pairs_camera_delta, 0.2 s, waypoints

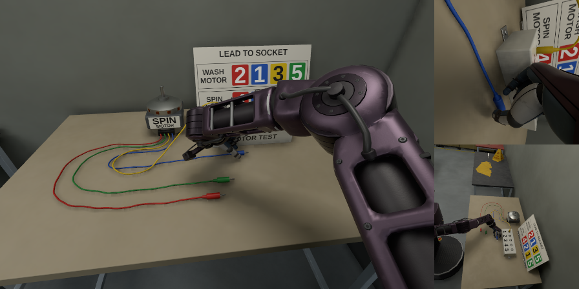R 55 17 608, 61 60 51, -11 -58 81, 17, tips 13 19 104, 13 60 105, 5 37 62, -9 34 55, -18 33 50. Base. Head -1 35. Camera 384, 0 -81 -58

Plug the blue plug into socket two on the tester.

position x=+1 y=+5 z=+3 rotation rx=+0.0 ry=+0.3 rz=+0.3 grip=-1 thumb thumb_x=+1 thumb_y=+0 thumb_z=+0 index index_x=+0 index_y=+0 index_z=+0 middle middle_x=+0 middle_y=+0 middle_z=+0 ring ring_x=+0 ring_y=+0 ring_z=+0 little little_x=+1 little_y=+0 little_z=-1 | base forward=+0 left=+0 turn_left=+0.0
